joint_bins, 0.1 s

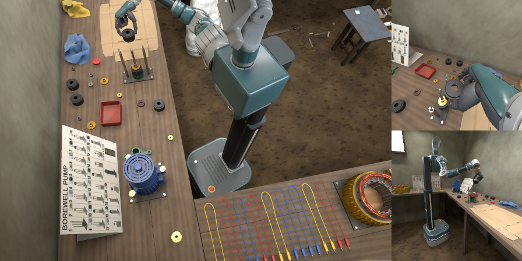R joints -33 47 74 84 90 -91 -15, 256 -601 1073, 14 48 -87, 96 -29 -1, 36, tips 15 11 124, 15 79 125, 6 45 63, -10 42 56, -22 42 51. Torso joints 813. Base. Camera 466 403 2036, -23 -37 -90, -87 48 3

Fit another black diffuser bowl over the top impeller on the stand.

128 124 126 137 127 130 133 55 128 128 128 128 128 128 128 128 128 128 128 128 128 128 128 128 128 128 128
